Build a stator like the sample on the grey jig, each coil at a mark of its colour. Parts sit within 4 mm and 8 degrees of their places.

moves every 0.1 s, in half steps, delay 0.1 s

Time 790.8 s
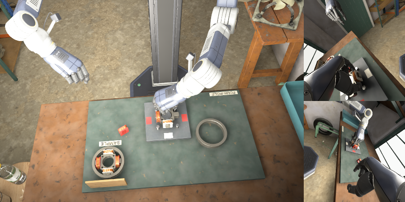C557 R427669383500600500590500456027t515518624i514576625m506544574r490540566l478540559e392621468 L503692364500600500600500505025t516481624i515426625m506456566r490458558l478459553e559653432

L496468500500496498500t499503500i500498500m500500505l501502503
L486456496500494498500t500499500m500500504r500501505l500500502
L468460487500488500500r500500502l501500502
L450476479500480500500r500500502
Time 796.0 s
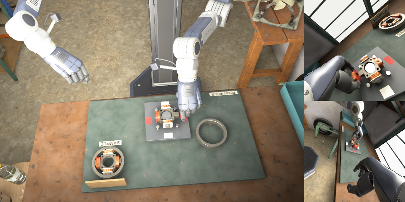C557 R427669383500600500590500456027t515518624i514576625m506544574r490540566l478540559e392621468 L518692358500600499494501600016t515474624i514431625m507455563r490457556l478458551e557659450

hold
L500498502
Lt501479494
hold
L496498502500500498500
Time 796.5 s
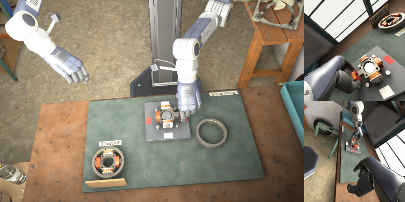C557 R427669383500600500590500456027t515518624i514576625m506544574r490540566l478540559e392621468 L518692358500600499494501600016t515474624i514431625m507455563r490457556l478458551e557659450

L492498502
L490498500500502498500
L490498500
L492498502500500500500
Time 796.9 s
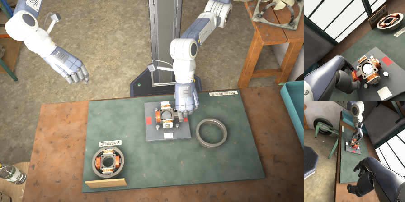C557 R427669383500600500590500456027t515518624i514576625m506544574r490540566l478540559e392621468 L516692358501600499495501600016t514474624i514431625m507455563r490457556l478458551e556659449

L490500502
L490500502
L488500502
L490500502
